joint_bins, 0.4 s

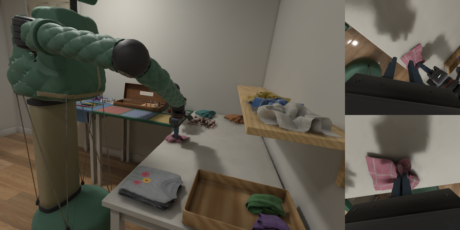R joints 84 12 -113 98 -100 63 90, 650 150 815, 0 6 -100, 0 -100 -6, 3. L joints 21 71 -42 127 -117 56 86, 598 323 882, 33 -37 -87, 52 -70 49, 31. Torso joints 750. Base. Camera 931 -849 1213, -29 92 -25, 94 32 8

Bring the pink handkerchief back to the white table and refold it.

127 131 129 132 125 124 130 0 96 130 138 142 71 99 195 72 128 128 128 128
